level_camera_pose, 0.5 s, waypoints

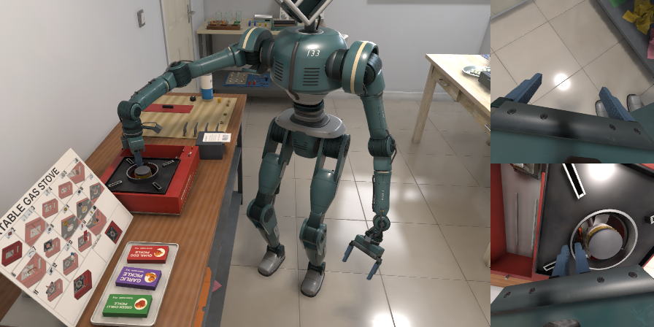R -391 717 1147, 0 100 -1, 41 -1 -91, 12. L 439 1150 1042, -41 84 -34, -61 2 79, 110. Base. Camera 1618, 0 53 85, 100 1 0
R402679537500600499541499409012 L610788511459584466439502579110 B500500500

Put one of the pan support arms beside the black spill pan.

R403675540500600500541499409012 B501500500
